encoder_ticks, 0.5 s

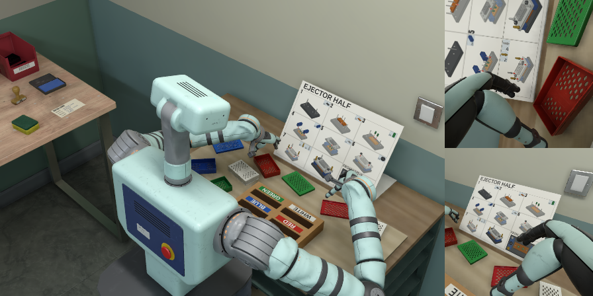R joints 31 53 -20 117 80 -67 69, 486 -157 208, 4 61 -79, 98 11 13, 78, tips 13 -7 104, 18 82 106, 3 86 105. L joints 45 37 -38 88 46 -81 34, 598 223 75, 18 38 -91, -90 43 0, 80, tips 13 7 104, 18 -86 105, 3 -86 105. Torso joints 332. Base. Camera -638 -813 1353, 55 56 -62, 70 -71 -2
2403,2655,1824,3383,2957,1290,2835,78,13,-7,104,18,82,106,3,86,105,2558,2471,1617,3046,2571,1121,2436,80,13,7,104,18,-86,105,3,-86,105,332,0,0,2048

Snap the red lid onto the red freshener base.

2403,2655,1824,3383,2957,1291,2835,79,13,-7,104,18,85,105,3,86,105,2538,2452,1599,3004,2528,1175,2428,80,13,7,104,18,-87,105,3,-86,105,332,0,0,2048
